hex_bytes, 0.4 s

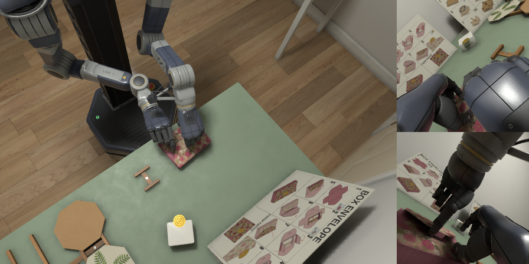R -17 933 330, 34 64 -69, 28 -77 -57, 15, tips 15 26 124, 15 68 125, 6 44 75, -10 41 66, -21 39 59. L 36 939 353, 2 100 -8, -30 8 95, 15, tips 15 -26 124, 15 -67 125, 6 -43 74, -10 -40 66, -22 -39 60. Base. Camera 985, 8 92 38, 100 -8 0

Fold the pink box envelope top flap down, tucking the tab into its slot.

800800800800800800C228008008008008008008008008008008008008008008007FC80482F800800800D828008008008077F17FE800800800800800800800800800800800800
